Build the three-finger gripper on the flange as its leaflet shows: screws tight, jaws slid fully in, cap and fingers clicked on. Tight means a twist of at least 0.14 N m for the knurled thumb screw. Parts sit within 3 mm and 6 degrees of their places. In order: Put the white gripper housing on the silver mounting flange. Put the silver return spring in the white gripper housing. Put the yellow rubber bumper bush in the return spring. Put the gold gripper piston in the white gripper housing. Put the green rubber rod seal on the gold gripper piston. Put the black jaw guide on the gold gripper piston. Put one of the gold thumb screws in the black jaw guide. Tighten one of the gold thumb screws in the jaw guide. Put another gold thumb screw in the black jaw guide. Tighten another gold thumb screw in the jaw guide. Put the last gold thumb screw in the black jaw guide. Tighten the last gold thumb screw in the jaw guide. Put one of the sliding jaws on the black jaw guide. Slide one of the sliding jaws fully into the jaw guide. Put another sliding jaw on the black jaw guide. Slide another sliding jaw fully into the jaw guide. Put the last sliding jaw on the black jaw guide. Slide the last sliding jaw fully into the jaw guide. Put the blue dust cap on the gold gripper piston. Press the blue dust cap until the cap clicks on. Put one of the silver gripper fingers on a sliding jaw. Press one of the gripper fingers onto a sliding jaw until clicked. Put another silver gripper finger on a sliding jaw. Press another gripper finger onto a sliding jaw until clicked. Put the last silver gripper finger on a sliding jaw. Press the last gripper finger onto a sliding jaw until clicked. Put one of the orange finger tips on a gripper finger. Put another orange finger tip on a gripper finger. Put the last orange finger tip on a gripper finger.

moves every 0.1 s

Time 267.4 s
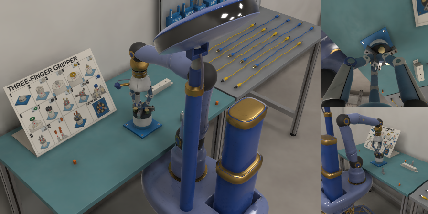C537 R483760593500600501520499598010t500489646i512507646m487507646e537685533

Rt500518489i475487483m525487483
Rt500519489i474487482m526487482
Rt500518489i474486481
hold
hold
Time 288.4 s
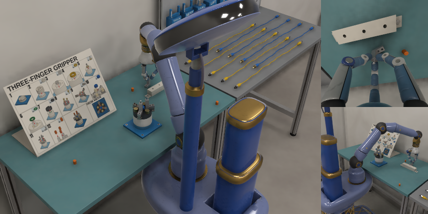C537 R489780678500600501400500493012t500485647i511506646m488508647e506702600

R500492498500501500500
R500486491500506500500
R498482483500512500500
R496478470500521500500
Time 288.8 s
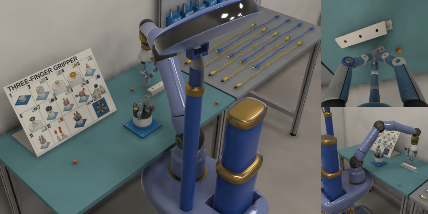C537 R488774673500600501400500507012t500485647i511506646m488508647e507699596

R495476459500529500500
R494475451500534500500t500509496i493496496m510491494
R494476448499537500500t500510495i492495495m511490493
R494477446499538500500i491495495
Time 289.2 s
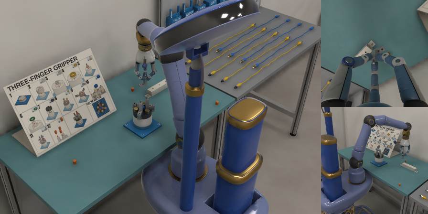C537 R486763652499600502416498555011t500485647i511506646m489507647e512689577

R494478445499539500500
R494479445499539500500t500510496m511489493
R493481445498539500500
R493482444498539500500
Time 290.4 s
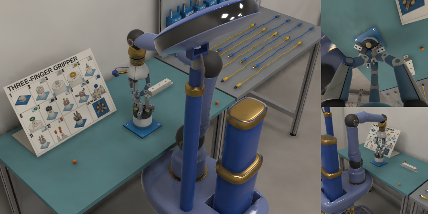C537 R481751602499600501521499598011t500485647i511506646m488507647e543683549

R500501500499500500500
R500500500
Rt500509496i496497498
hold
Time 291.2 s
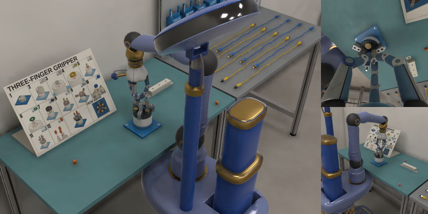C537 R481755603504600499522500598012t500485647i511506646m488507647e539683551

R501505500
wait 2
Rt500506497i497498498m506493496
Rt500502499i499499500m502498499
Rt500499500i501500500m499500500
Rt500499500i501501500m499501500
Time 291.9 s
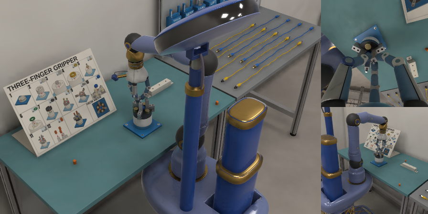C537 R481756603504600499522500598014t500484647i512506646m488508648e539683551

Rt500498500i502501500m498501500
Rt500498500i502502500m498501500
Rt500497500i503502500m497501500
Ri503502500m496502500
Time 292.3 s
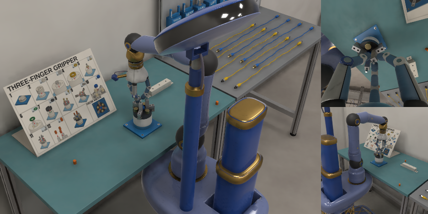C537 R481756603504600499522500598019t500481647i514507646m485509648e539683551

Rt500500499m497501499
Rm499500499
R500500500i501501500
R500505499501500501500
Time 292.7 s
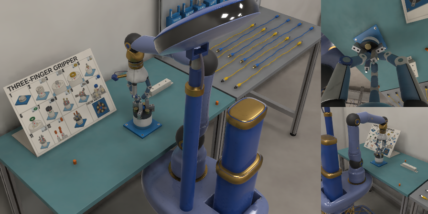C537 R481756603504600499522500598022t500481646i516509646m483510647e539683551

R500510499501500502500
R501511499501500503500
R501511499501500503500
R501510499501500502500
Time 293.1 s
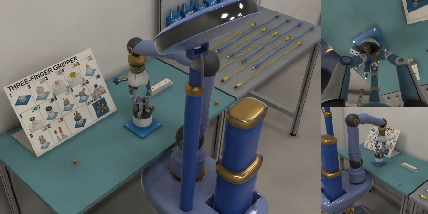C537 R481761602500600500522500598022t500481646i516509646m483510647e541683550

R500509500
R500508500
R501509500
R501510499i502501503
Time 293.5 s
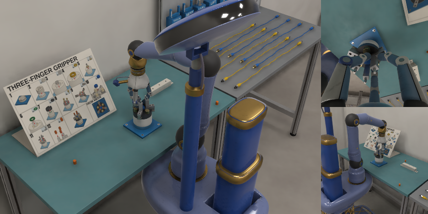C537 R481763602499600502522499598021t500481646i515508644m483509647e541683550

R501510499i502502504
R501510499i502503504
Ri503503505
Rt500499501
Ri504504506
R501509499m501501501
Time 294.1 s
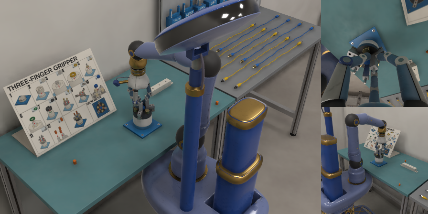C537 R480763603498600502521498598020t500481646i514508644m483509646e542683550

R501504499i505505506
R501498499i506506506
R501494499i507506506
R500493500
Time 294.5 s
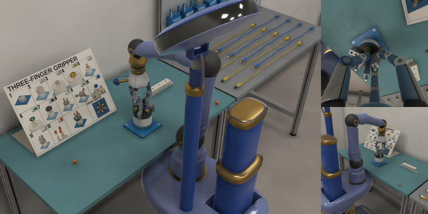C537 R481761602499600501522499598025t500481647i519512650m484510647e542683550

R500495500i502501500m500499499
R500497500i497497497
Ri496497496
hold
Rt500504499i494496498m502499500
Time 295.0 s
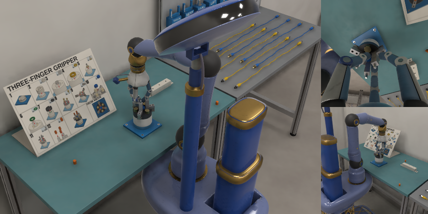C537 R481760602500600501522499598022t500481647i517510647m484509646e542683550

Rt500506499m504498500
Rt500506500i495497500
Rt500504500i496497500m504498500
Rt500503498i495497497m505497497
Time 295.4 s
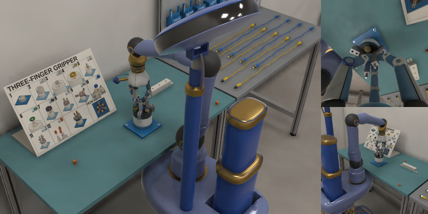C537 R481760602500600501522499598015t500485647i513508647m486508647e542683550

Rt500511494i485491490m515491491
Rt500518489i476486482m524486483
Rt500520488i475486481m525486482
R500500500i476487483
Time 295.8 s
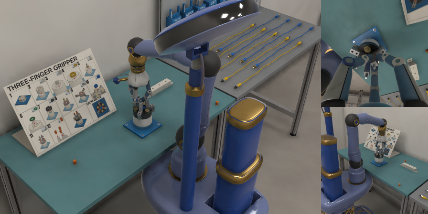C537 R481760602500600501522499598011t500487645i511506645m488508646e541683550

Rt500513493i483491489m518489489
R500499500i484491490m517489489
R500498500
R500497500
R500496500i482491489m518488488
R500496500t500516491i480489486m520486486
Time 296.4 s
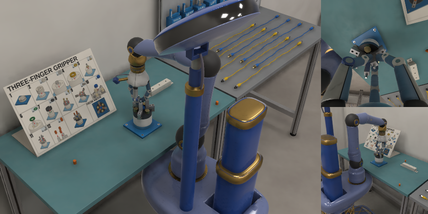C537 R481760602500600501522499598011t500487646i511506646m488508646e541683550

R500496500t500518490i478488484m522485484
Rt500519489i477488483m523484483
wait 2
R500498500
R500500500t500514492i483491489m518488488
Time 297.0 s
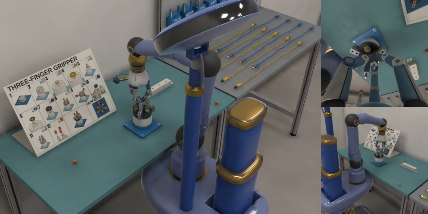C537 R481760602500600501521499598010t500487646i510506645m488507646e542683550

Rt500505498i494497497m507496497
Rt500499500i501500500m499500500
Rt500499500i501500500m499500500
Rt500498499i501501499m498500499
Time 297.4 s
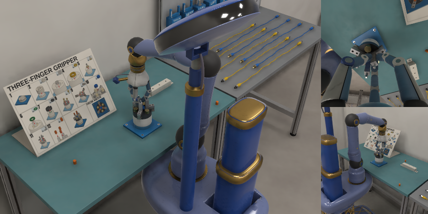C537 R481760602500600501522499598015t500485646i512507646m486509647e542683550

Ri501501499m499500499
hold
Rt500499500m499500500
hold
hold
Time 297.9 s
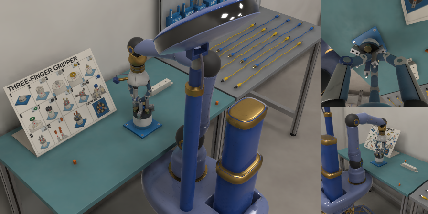C537 R481759602500600501522499598017t500483645i513508646m485509646e542683550

R500491500m501500500
R500481500t500501500
R500473500t500500501i501501500m500500501
R500471502t500498500i503502500m498501500
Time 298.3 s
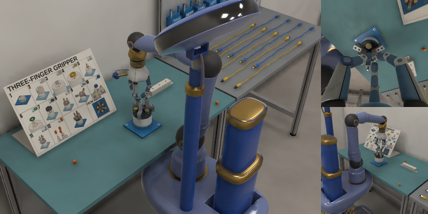C537 R481752602499600501522499598017t500483646i513508645m485509646e542683549

R499481510t500497501i504502501
R497494520t500497500m497501500
R494507534t500498501
R493516546500499500500i502501501
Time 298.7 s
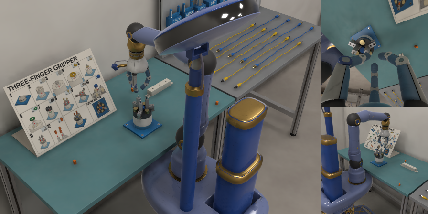C537 R479748611500600500522500598024t500480646i517510646m483510646e536683553

R492522551
R492524552t500499500i501501500
R492526552
R492528552
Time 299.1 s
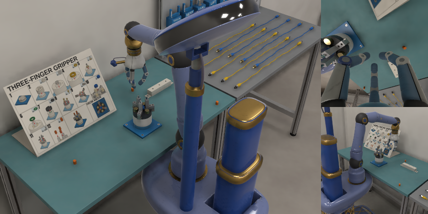C537 R476758633500600500521500598026t500479647i518510647m482510646e519685565

R492528552502499500500
R492529551
R492530549
R493530544
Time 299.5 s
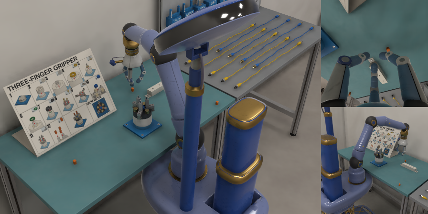C537 R472771655501600500520500598026t500479647i518511646m482510646e505693582

R495527533
R497521521
R498512510501499501500
R499506503
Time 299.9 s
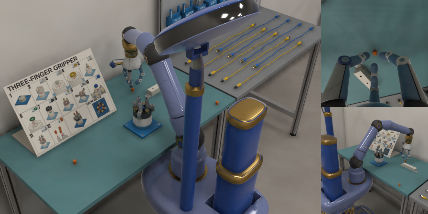C537 R470780665500600500519500598026t500479647i518511646m482510646e500699591

R500502500
hold
hold
R500506500
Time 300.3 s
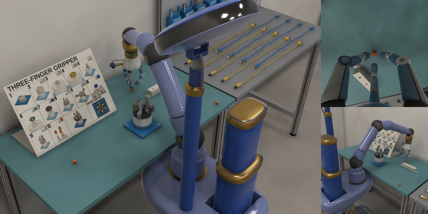C537 R470780665500600501519499598026t500479647i518511646m482510646e500699591

R500512500
R500513500
R500510500
R500508500
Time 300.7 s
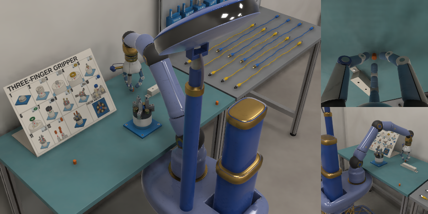C537 R470785665500600501519499598026t500479647i518511646m482510646e499700592

R500506500
R500503500
hold
hold
R501500500t500505500i496498500m504498500
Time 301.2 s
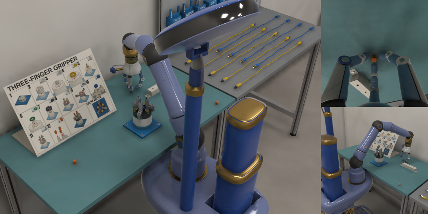C537 R470787665500600501519499598026t500479647i518511646m482510646e499701592

hold
Rt500505500i496498500
Rt500505500i496497500m504498500
Rt500505500i496497500m504498500
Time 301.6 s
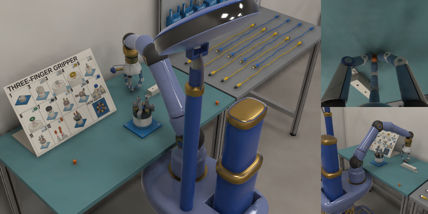C537 R470787665500600501519499598016t500485647i514508647m486508646e499700592

Rt500505500i496497500
Rt500505500i495497500m504498500
Rt500502499i497499499m502499499
Rt500504497i494496496m506497496
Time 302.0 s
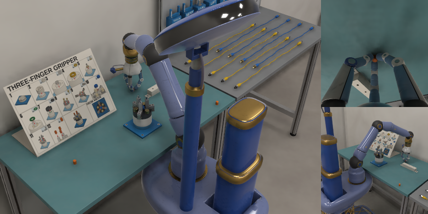C537 R470787665500600501519499598010t500488647i512507648m488507647e499700592

Rt500505497i493496495m507496496
Rt500505497
hold
hold
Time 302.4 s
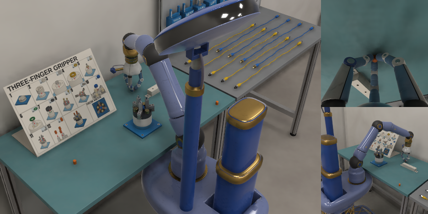C537 R470787665500600501519499598009t500489646i511506646m489506646e499701592

R500496500
R500491498
R501484491500501500500
R503477481
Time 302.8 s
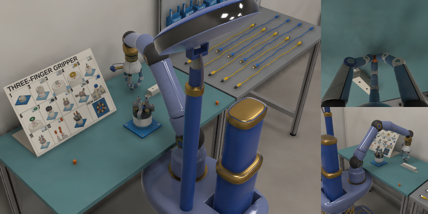C537 R471783663500600501520499598009t500489646i511506646m489506646e500699590

R505470469
R507466459
R507464453
R508465451
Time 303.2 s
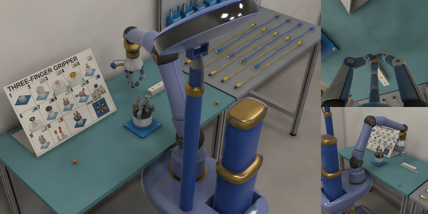C537 R473769647499600502520498598009t500489646i511506646m489506646e509689575

R508466450499501500500
R508467449
R508468449
R508470449
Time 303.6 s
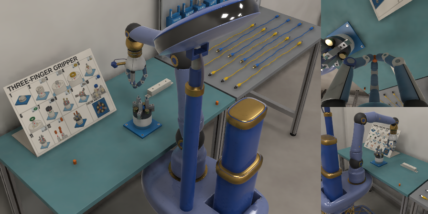C537 R477755625499600502521498598009t500489646i511506646m489506646e526683560

R508472450499501499500
R508475452
R506484462
R504494474
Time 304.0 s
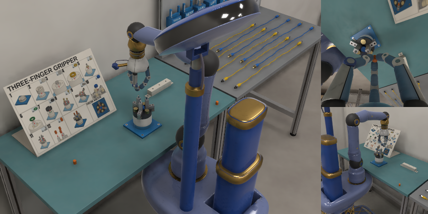C537 R480746606499600503521498598009t500489646i511506646m489506646e541683550

R501501487
R500503496
hold
R500501500
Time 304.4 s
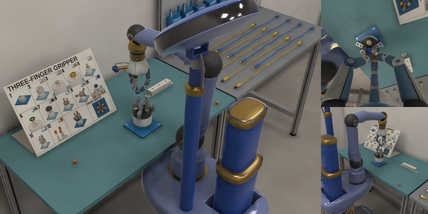C537 R481746602499600502521499598009t500489646i511506646m489506646e543683549

hold
hold
R500504499501500501500
R500509499
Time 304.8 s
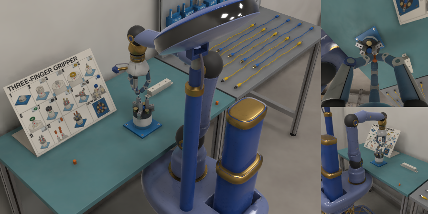C537 R481748602499600502521498598009t500489646i511506646m489506646e543683549

R500511499501500501500
R500510500
R500508500
R500507500
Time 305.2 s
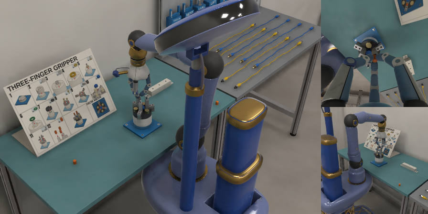C537 R481752602498600503521498598009t500489646i511506646m489506646e544683548

hold
R500501500
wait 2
Rt500503499i495498498m505497498
Rt500501499i498499499m502499499
Rt500499500i501500500m499500500
Rt500499500i501501500m499501500
Rt500498500i502501500m498501500
Rt500497500i502501500m498501500
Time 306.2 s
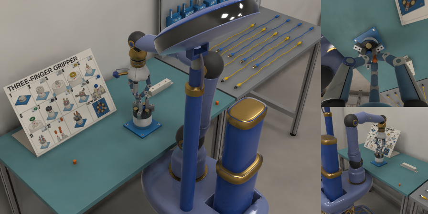C537 R481753602498600503521498598012t500487646i513507646m487507646e544683548

Rt500496500i503502500m497502500
Rt500496500
Rt500497500
Ri501501500m499501500
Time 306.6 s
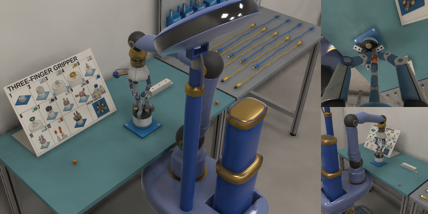C537 R481753602498600503521498598020t500482646i516509646m484509646e544683548

hold
Rt500499500
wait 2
R500490500
R499480498t500498500i502501500m498501500
R492482491
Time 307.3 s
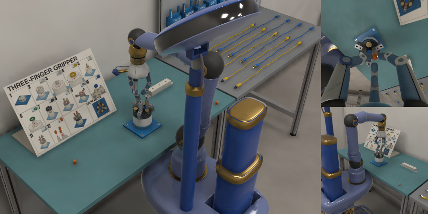C537 R480748602498600503522498598022t500481646i516509646m484509646e544683548

R482490482
R469500471500499499500
R461509462499499499500
R458516459
